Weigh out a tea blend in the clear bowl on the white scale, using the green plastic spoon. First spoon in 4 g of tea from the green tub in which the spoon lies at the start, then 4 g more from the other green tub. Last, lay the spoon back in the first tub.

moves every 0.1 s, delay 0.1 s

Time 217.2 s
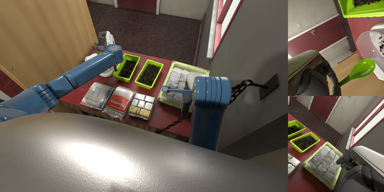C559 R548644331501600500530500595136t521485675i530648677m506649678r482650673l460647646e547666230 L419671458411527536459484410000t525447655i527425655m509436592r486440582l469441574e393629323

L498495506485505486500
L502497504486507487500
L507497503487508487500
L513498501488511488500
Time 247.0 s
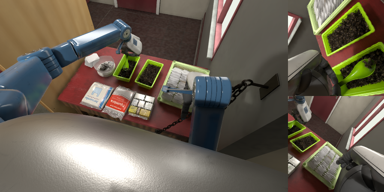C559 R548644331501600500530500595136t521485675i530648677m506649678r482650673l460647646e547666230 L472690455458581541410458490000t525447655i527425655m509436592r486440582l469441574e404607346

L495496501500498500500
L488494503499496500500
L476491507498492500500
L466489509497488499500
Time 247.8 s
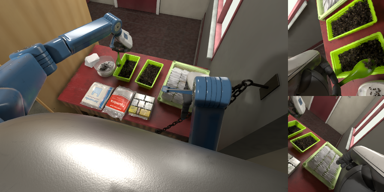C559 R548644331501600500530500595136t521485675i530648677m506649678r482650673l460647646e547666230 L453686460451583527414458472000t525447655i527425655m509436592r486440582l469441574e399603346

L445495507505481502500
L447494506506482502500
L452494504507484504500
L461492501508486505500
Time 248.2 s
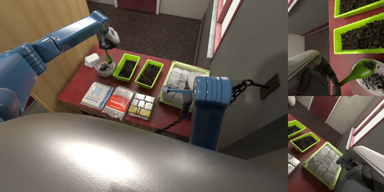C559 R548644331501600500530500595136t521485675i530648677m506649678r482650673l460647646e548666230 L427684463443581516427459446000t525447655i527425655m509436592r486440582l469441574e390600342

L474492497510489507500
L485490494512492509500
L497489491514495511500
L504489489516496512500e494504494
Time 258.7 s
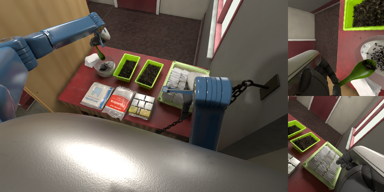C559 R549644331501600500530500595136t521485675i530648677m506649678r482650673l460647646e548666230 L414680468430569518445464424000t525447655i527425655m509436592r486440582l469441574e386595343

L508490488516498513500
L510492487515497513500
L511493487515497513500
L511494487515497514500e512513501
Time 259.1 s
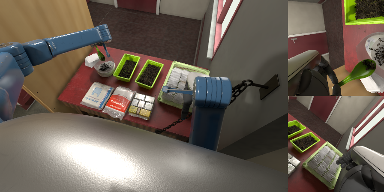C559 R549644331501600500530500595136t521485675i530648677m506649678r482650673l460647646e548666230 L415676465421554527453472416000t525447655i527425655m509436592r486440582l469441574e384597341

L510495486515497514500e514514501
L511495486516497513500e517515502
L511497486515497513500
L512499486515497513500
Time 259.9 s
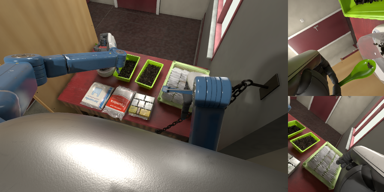C559 R548644331501600500530500595136t521485675i530648677m506649678r482650673l460647646e547666230 L421671457407513534466497406000t525447655i527425655m509436592r486440582l469441574e395609340

hold
hold
hold
hold
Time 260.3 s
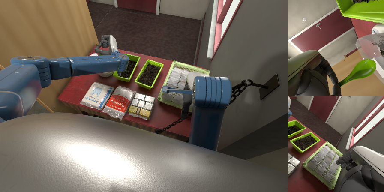C559 R548644331501600500530500595136t521485675i530648677m506649678r482650673l460647646e547666230 L421671456406508533467498406000t525447655i527425655m509436592r486440582l469441574e396610340

hold
hold
L500497499499501499500
L499496500498501497500
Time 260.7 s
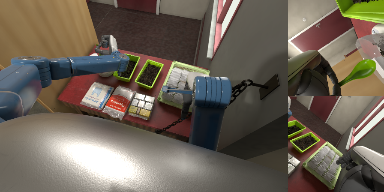C559 R548644331501600500530500595136t521485675i530648677m506649678r482650673l460647646e547666230 L421671456406508533467498406000t525447655i527425655m509436592r486440582l469441574e396610341

L498494502495502495500
L497493503493503493500
L495492505490504490500
L495493506488505488500
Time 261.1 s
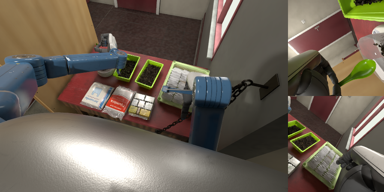C559 R548644331501600500530500595136t521485675i530648677m506649678r482650673l460647646e547666230 L421670457408515535464494407000t525447655i527425655m509436592r486440582l469441574e392607340

L496492507486506487500
L498494506486506486500
L505495503487507486500
L514498499488508486500e488484501
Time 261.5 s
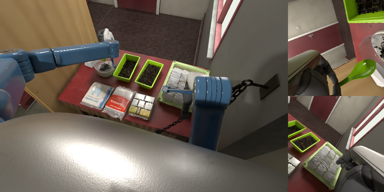C559 R548644331501600500530500595136t521485675i530648677m506649678r482650673l460647646e548666230 L419670460415537537455484412000t525447655i527425655m509436592r486440582l469441574e383600339

L525500495489509487500
L534502492490509487500
L541505488490510488500
L546507486491510488500
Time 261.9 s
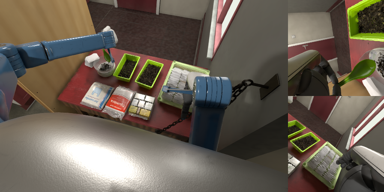C559 R549644331501600500530500595136t521485675i530648677m506649678r482650673l460647646e548666230 L429671459427557539442480421000t525447655i527425655m509436592r486440582l469441574e379595339

L549508486491510488500
L550509485491510488500
L551509485491511488500e511501507
L552510484491511488500e513501508
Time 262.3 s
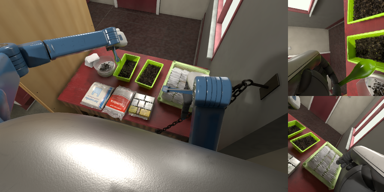C559 R548644331501600500530500595136t521485675i530648677m506649678r482650673l460647646e547666230 L449676454443572540429481433000t525447655i527425655m509436592r486440582l469441574e381596340

L551509485491511489500
L551510485491510489500
L550512486491509489500
L546516487491508490500
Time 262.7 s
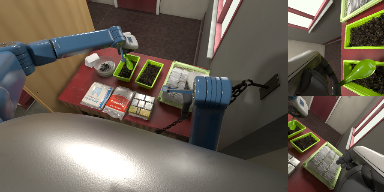C559 R548644331501600500530500595136t521485675i530648677m506649678r482650673l460647646e547666230 L470681449460583538417485446000t525447655i527425655m509436592r486440582l469441574e386597343

L542520489492507492500
L536523491492505493500
L531527492492503495500
L526528493493502496500
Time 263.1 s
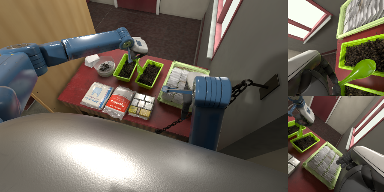C559 R548644331501600500530500595136t521485675i530648677m506649678r482650673l460647646e547666230 L489691444474592529410489457000t525447655i527425655m509436592r486440582l469441574e398602346

L522527494494502497500e528510506
L517523495495501498500
L512518497497501498500
L508516496
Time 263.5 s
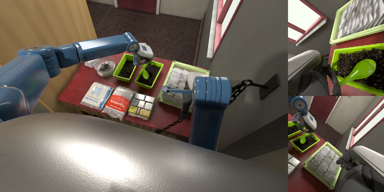C559 R548644331501600500530500595136t521485675i530648677m506649678r482650673l460647646e547666230 L497701442477595522409488460000t525447655i527425655m509436592r486440582l469441574e405605348

L504511498500500499500
L502507498
L500503499
L500502498
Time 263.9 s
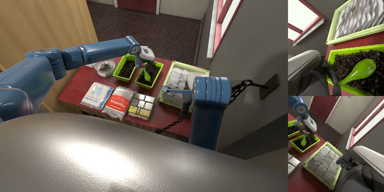C559 R548644331501600500530500595136t521485675i530648677m506649678r482650673l460647646e547666230 L499706442479595521409489460000t525447655i527425655m509436592r486440582l469441574e409608347

hold
hold
hold
hold
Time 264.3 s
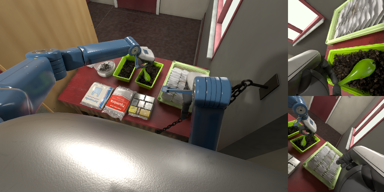C559 R548644331501600500530500595136t521485675i530648677m506649678r482650673l460647646e547666230 L499707442479595521409489460000t525447655i527425655m509436592r486440582l469441574e409608347

hold
hold
hold
hold
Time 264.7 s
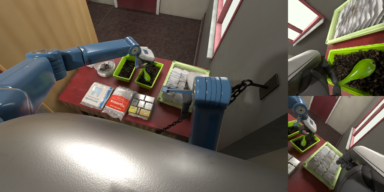C559 R548644331501600500530500595136t521485675i530648677m506649678r482650673l460647646e547666230 L499707442479595521409489460000t525447655i527425655m509436592r486440582l469441574e409608347

hold
hold
hold
hold
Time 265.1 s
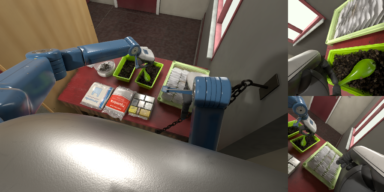C559 R548644331501600500530500595136t521485675i530648677m506649678r482650673l460647646e547666230 L499707442479595521409489460000t525447655i527425655m509436592r486440582l469441574e409608347

hold
hold
hold
hold
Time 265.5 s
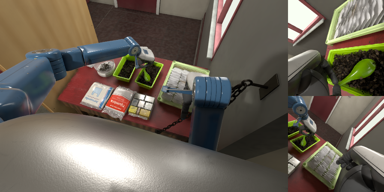C559 R548644331501600500530500595136t521485675i530648677m506649678r482650673l460647646e547666230 L499707442479595521409489460000t525447655i527425655m509436592r486440582l469441574e409608347

hold
hold
hold
hold
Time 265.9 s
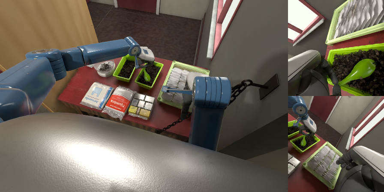C559 R548644331501600500530500595136t521485675i530648677m506649678r482650673l460647646e547666230 L499707442479595521409489460000t525447655i527425655m509436592r486440582l469441574e409608347

hold
hold
hold
hold
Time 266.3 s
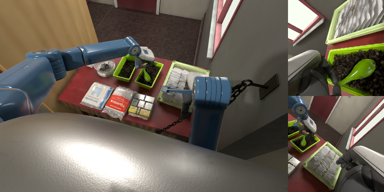C559 R548644331501600500530500595136t521485675i530648677m506649678r482650673l460647646e547666230 L499707442479595521409489460000t525447655i527425655m509436592r486440582l469441574e409608347

hold
hold
hold
hold
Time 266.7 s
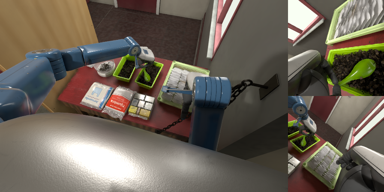C559 R548644331501600500530500595136t521485675i530648677m506649678r482650673l460647646e547666230 L499707442479595521409489460000t525447655i527425655m509436592r486440582l469441574e409608347

hold
hold
hold
hold
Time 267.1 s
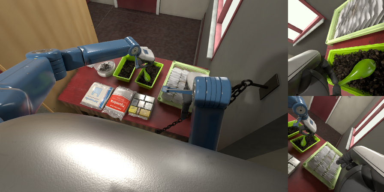C559 R548644331501600500530500595136t521485675i530648677m506649678r482650673l460647646e547666230 L499707442479595521409489460000t525447655i527425655m509436592r486440582l469441574e409608347

hold
hold
hold
hold
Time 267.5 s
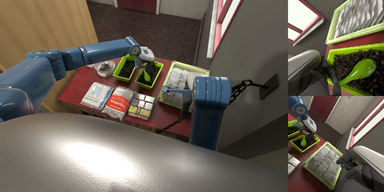C559 R548644331501600500530500595136t521485675i530648677m506649678r482650673l460647646e547666230 L499707442479595521409489460000t525447655i527425655m509436592r486440582l469441574e409608347

hold
hold
hold
hold
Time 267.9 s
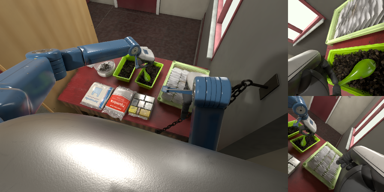C559 R548644331501600500530500595136t521485675i530648677m506649678r482650673l460647646e547666230 L499707442479595521409489460000t525447655i527425655m509436592r486440582l469441574e409608347

hold
hold
hold
hold
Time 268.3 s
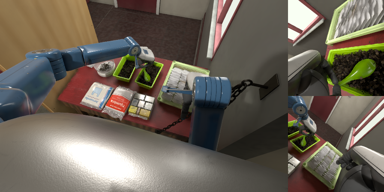C559 R548644331501600500530500595136t521485675i530648677m506649678r482650673l460647646e547666230 L499707442479595521409489460000t525447655i527425655m509436592r486440582l469441574e409608347

hold
hold
Lt500501499i499496501m500502504r500501503l501501502
Lt500506499i499489501m500501506r500500506l502504505
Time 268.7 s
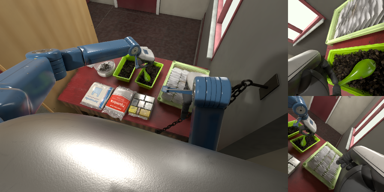C559 R548644331501600500530500595136t521485675i530648677m506649678r482650673l460647646e547666230 L499707442479595521409489460000t525447655i527425655m509436592r486440582l469441574e409608347

Lt500509499i498486501m500501511r500502505l500502506
Lt500509500r500501503l500501504
Lm499500507r500500503l500500503
Lt500501500r500500503l501500502
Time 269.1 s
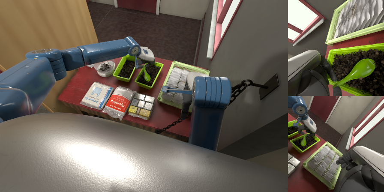C559 R548644331501600500530500595136t521485675i530648677m506649678r482650673l460647646e547666230 L499707442479595521409489460009t525455654i525412656m509438602r486442588l469444580e409608347

Lr500500503l501500503
Lr500500503
Lr500500502l500500502
Lr500501502
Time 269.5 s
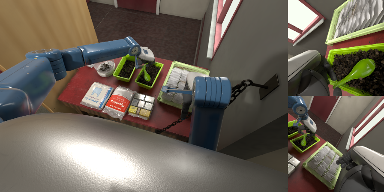C559 R548644331501600500530500595136t521485675i530648677m506649678r482650673l460647646e547666230 L499707442479595521409489460011t525456654i525410656m508438605r486441592l470444583e409608347

Ll500500501
Lr500501501
hold
Lt500503501i500498500
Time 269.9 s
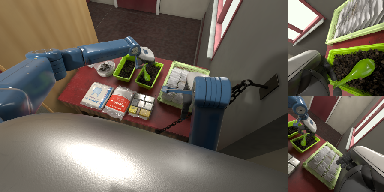C559 R548644331501600500530500595136t521485675i530648677m506649678r482650673l460647646e547666230 L499707442479595521409489460011t525456654i525410656m508438605r486442593l470444585e409608347

L500495499t499506501i499494500
L500490499t499509501i499491500
L501482499t498511501i498490501
L500476497t497511507i497490507
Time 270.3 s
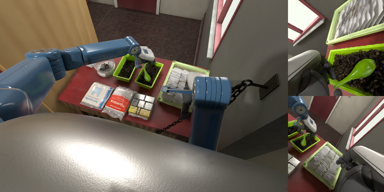C559 R548644331501600500530500595136t521485675i530648677m506649678r482650673l460647646e547666230 L499706442479595521409489460019t524461655i524405657m508438605r486443593l470444585e408607347

L498469494499498499500t495510513i498493511
L493466488499496499500t498508516i498490518
L488465480499493498500t501509514i500490514e472487496
L483467472498490497500t502510508i500490508e466488491
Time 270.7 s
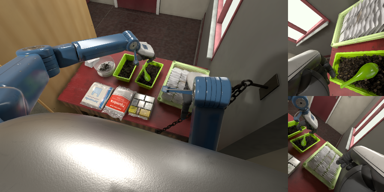C559 R548644331501600500530500595136t521485675i530648677m506649678r482650673l460647646e547666230 L497693438480596520410490457042t520476671i521389674m508438605r486443593l470444585e398602346

L478467466497487496500t502508503i500493502e461490485
L475468461497485495500t502505501e459491481
L474469459497485495500t501504500
L475471460497485496500t499502500
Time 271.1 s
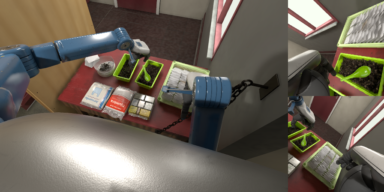C559 R548644331501600500530500595136t521485675i530648677m506649678r482650673l460647646e547666230 L489681425483597515419495441055t523486677i521380678m508438605r486443593l470444585e380598338

L478474464497487496500
L482478470497489497500
L487485478497492498500
L493490486497495500500
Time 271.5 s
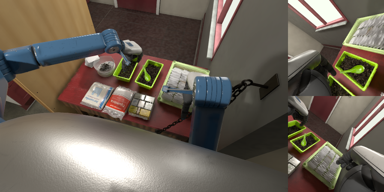C559 R548644332501600500530500595136t521485675i530648677m506649678r482650673l460647646e548666230 L481672413487599511429499429057t522487676i521380678m508438605r486443593l470444585e370595332

L497496493
hold
hold
L501498498500500500500
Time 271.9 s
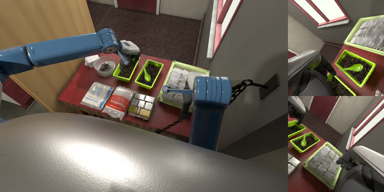C559 R548644332501600500530500595136t521485675i530648677m506649678r482650673l460647646e547666230 L479670409487599508433497426057t521487676i521380678m508438605r486443593l470444585e368594331

hold
hold
hold
hold
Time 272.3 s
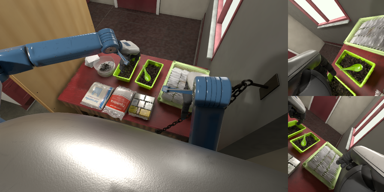C559 R548644332501600500530500595136t521485675i530648677m506649678r482650673l460647646e548666230 L479670409487599508433497426057t521487676i521380678m508438605r486443593l470444585e368594331

L501499499
hold
hold
hold
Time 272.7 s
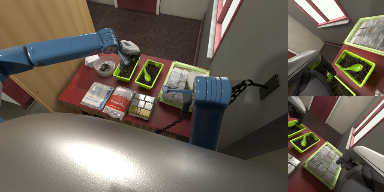C559 R548644332501600500530500595136t521485675i530648677m506649678r482650673l460647646e547666230 L479670409487599508433497426057t521487676i521380678m508438605r486443593l470444585e368594331

hold
hold
hold
hold
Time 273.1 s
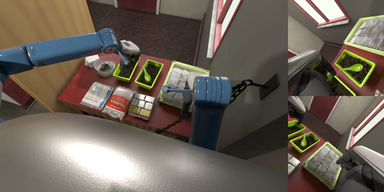C559 R548644332501600500530500595136t521485675i530648677m506649678r482650673l460647646e547666230 L479670409487599508433497426057t521487676i521380678m508438605r486443593l470444585e368594331

hold
hold
hold
hold
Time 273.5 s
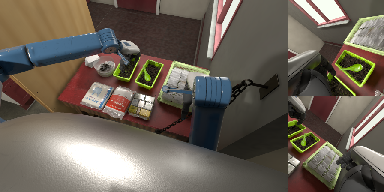C559 R548644332501600500530500595136t521485675i530648677m506649678r482650673l460647646e547666230 L479670409487599508433497426057t521487676i521380678m508438605r486443593l470444585e368594331

done
